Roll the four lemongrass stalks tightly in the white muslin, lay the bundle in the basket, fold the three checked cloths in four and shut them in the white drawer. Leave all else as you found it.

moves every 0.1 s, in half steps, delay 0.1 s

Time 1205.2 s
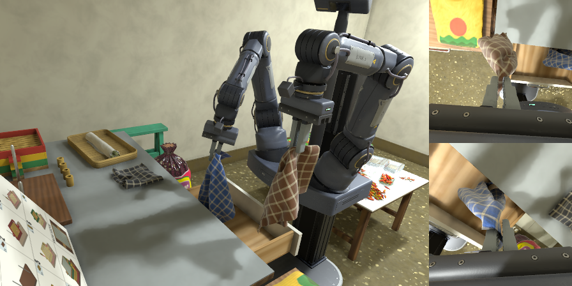C523 R506615481483599503403483516006e540521546 L553569410500600500440500580008e617522454

R541514492497534494500
R541518492497534494500
R541520492497532494500
R541522492497534494500
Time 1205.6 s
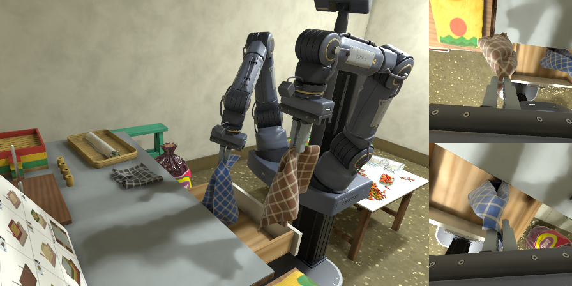C523 R514618479488599504409488540006e542522542 L553569410500600500440500580008e617522454

R537522491497534494500
R535522491497534494500
R533522493497534494500
R531530495497532494500
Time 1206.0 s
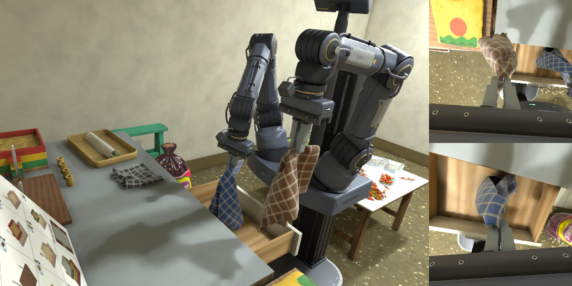C523 R522623477494600504421493561002e545523538 L553569410500600500440500580008e617522454

R527542494496528496500
R521554494494522495500
R514560495494520495500
R506554499494516495500
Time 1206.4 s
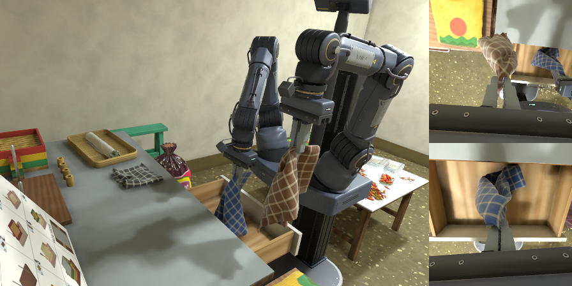C523 R527633475498600502434497575002e546525533 L553569410500600500440500580008e617522454

R502540498496512498500
R502524500
R500508502498502500500
R500500502
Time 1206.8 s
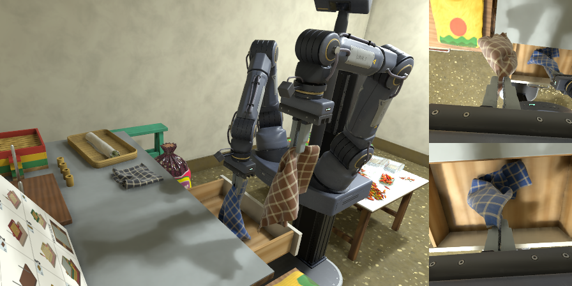C523 R528640474500600500439499579002e545528529 L553569410500600500440500580008e617522454

hold
hold
hold
hold
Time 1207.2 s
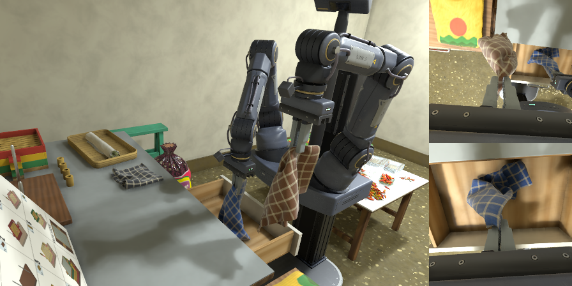C523 R527640474500600500439500580002e545528529 L553569410500600500440500580008e617522454

hold
hold
hold
R500496502
R500482504502494502500 L498498502
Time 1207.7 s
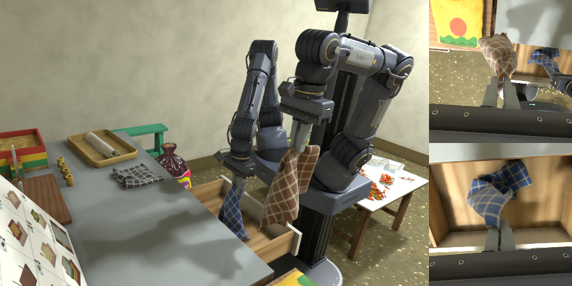C523 R527640474500600500439500580002e545528529 L553569410500600500440500580008e617522454

R498462504502486502500 L494500501
R496438504502480504500 L490500501498500502500
R493424505504474504500 L488500501
R495416506503470506500 L488500501498500502500
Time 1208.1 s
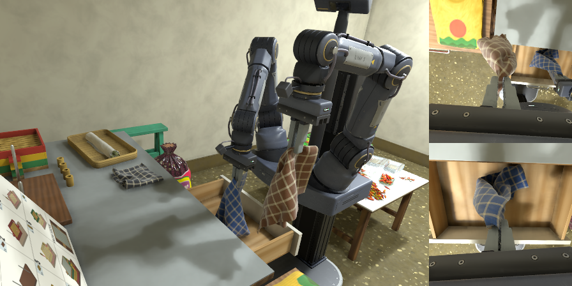C523 R527631475497600501431497573002e545525533 L551569410499600500440500580008e616522454

R493416505505470507500 L486502501498500502500
R494416503505470507500 L486500501498500504500
R494418503506470505500 L486500501
R493418505504470504500 L488500499498500502500
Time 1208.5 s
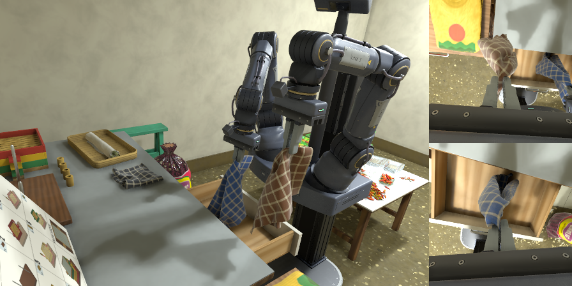C523 R525614475493600503417492556002e547521541 L548570410497600498440500580008e615522454

R493418505503470506500 L488500499498500502500
R493420505503470506500 L486500501
R491420505503470506500 L484500501498500502500
R487428509503470508500 L484502501498500504500
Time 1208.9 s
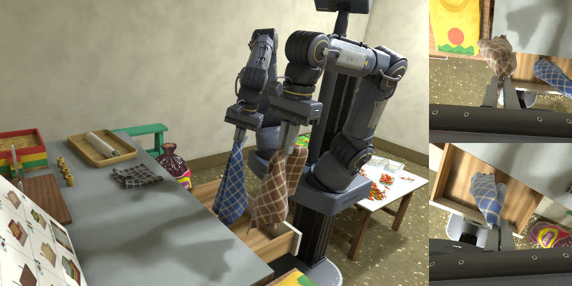C523 R524597476488599504408487536002e547519547 L545570409496600497440500580008e613523453

R483436512501468510500 L482502498
R481440514501468512500 L480502498
R476444516501468512500 L478502498498500502500
R476444516499466512500 L478502500
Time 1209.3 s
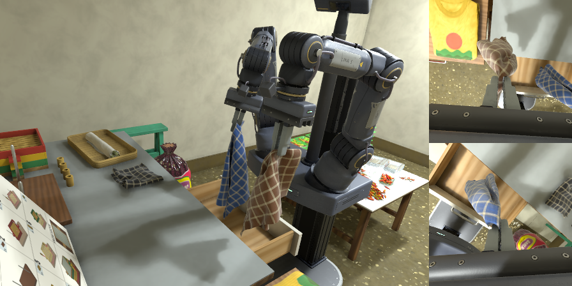C523 R520584478480598501403480514002e547517553 L541571408495600497440500580008e610524452

R476444518499466512500 L478502500498500504500
R478446516499466512500 L478502500
R476446516501466512500 L478502498498500502500
R478446516501468512500 L478502498498500502500
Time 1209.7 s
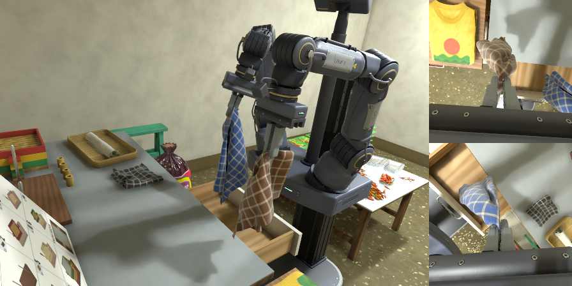C523 R515572481472596495404472491002e547516560 L536572407493600495440500580008e607525452

R476444516499466512500 L476504498
R473444514499466514500 L476502496498500504500
R467448511497468514500 L474504496498500504500
R457452508495468516500 L471504491495500506500
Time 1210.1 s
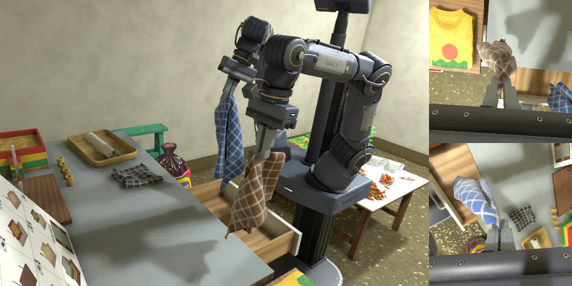C523 R509561484466593487412463468002e546516567 L531573406492599494439500580008e602527451

R449458507492470517500 L467508489495500506500
R445462505490472517500 L467508487495500506500
R447462503490474517500 L469508487495500506500
R460472502493480513500 L477504492495500506500
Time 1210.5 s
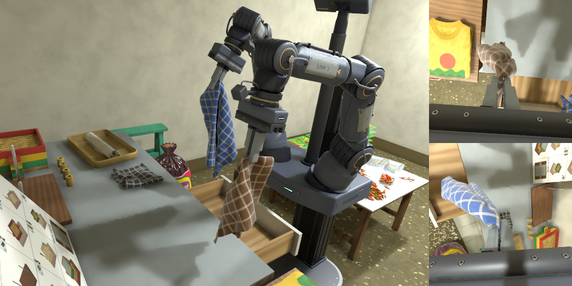C523 R498553485460588474426452453002e545516573 L524575404488599491439500580008e598529449

R474480504495486510500 L484502495
R488490503
hold
L502500502
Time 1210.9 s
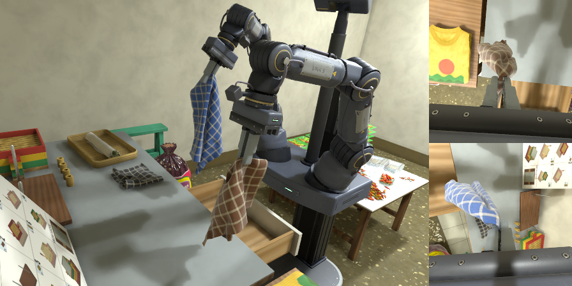C523 R493549485457585468433447449002e545516576 L521575402486598490439500580008e595531449

hold
hold
L502498502
hold
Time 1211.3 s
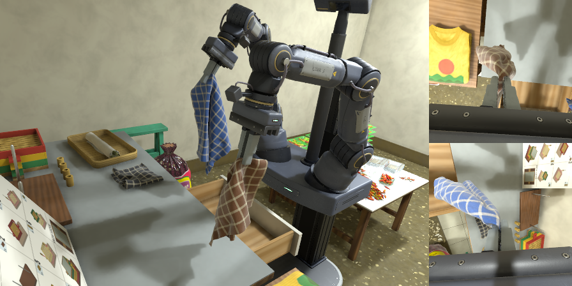C523 R493549485457585468432447449002e545516575 L521575402486598490439500580008e595531449

R504498500
hold
hold
hold
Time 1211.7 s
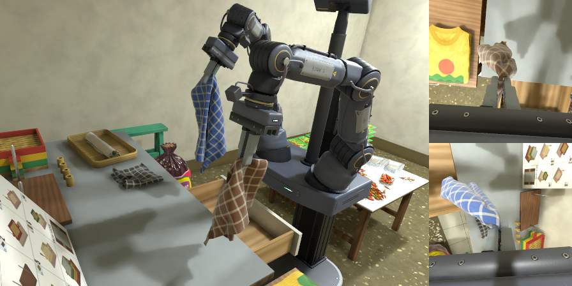C523 R494549485457585468432447449002e545516575 L521575402486598490439500580008e595531449

hold
hold
R502500502
hold
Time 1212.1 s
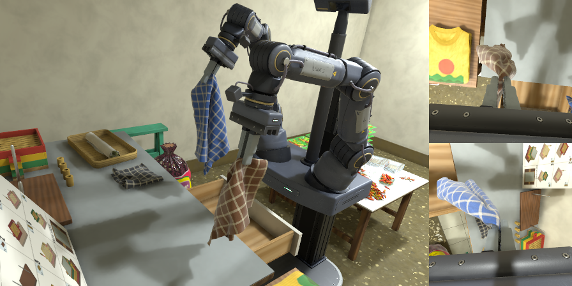C523 R494549485457585468432447449002e545516575 L521575402486598490439500580008e595531449

B504500500
B514500500
B527500500
B533500500
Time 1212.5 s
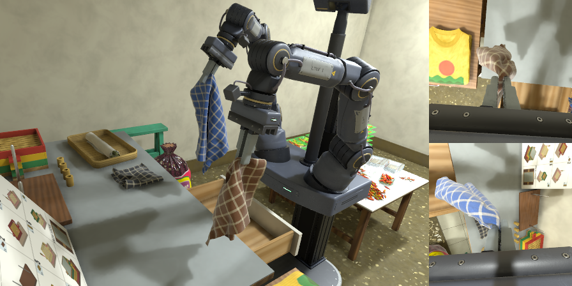C523 R491549483457584468433446449002e543516574 L519575401486598489439500580008e594531448

B527500500
hold
hold
hold
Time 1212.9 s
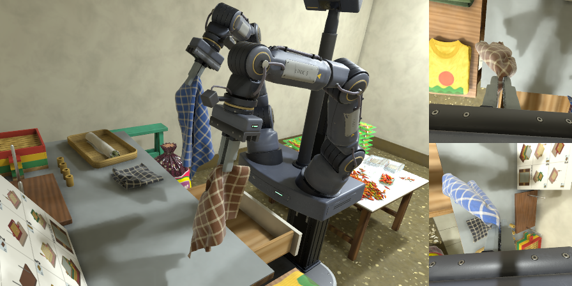C523 R483550477458585469432447449002e535516568 L510576394487599490439500580008e585531441

hold
hold
hold
hold
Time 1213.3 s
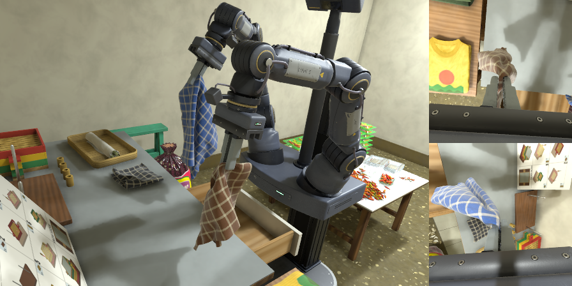C523 R484549477457585468432447449002e535516568 L511576395486599490439500580008e586531442

hold
hold
hold
hold
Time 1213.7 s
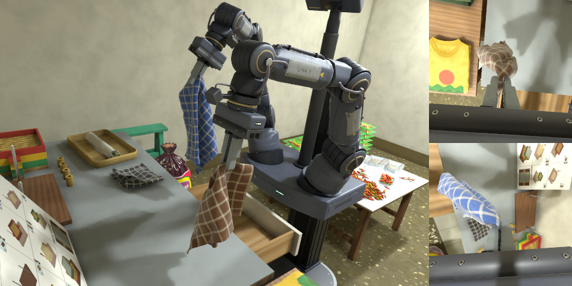C523 R484549477457585468432447449002e535516568 L511575395486598490439500580008e586531442

hold
hold
hold
hold
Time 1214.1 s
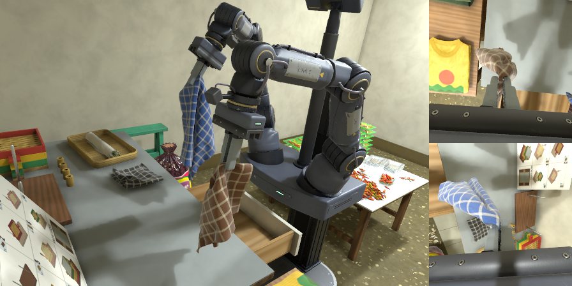C523 R484549477457585468432447449002e535516568 L511575395486598490439500580008e586531442

hold
hold
hold
hold
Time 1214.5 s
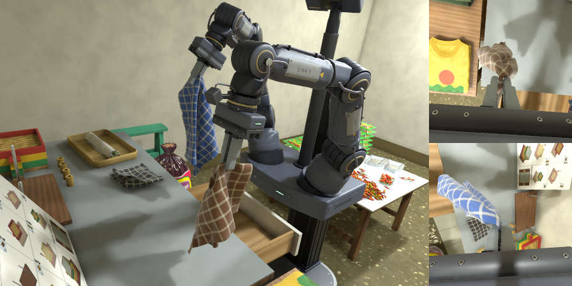C523 R484549477457585468432447449002e535516568 L511575395486598490439500580008e586531442

hold
hold
hold
hold
